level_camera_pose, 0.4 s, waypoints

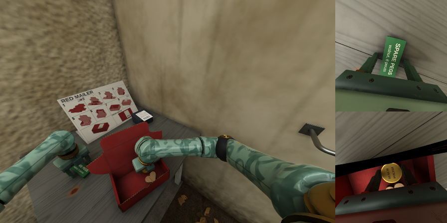R -107 534 305, -17 96 22, 82 2 57, 54. L -428 541 304, -7 100 3, 44 0 90, 71. Base. Head -26 34. Camera 556, 0 56 83, 100 0 0
R473634326483596522582502557054 L393635326493600503544500590071 B500500500 E500500

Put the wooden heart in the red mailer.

R473634326482596523582501557065 L393635326493600503544500590031
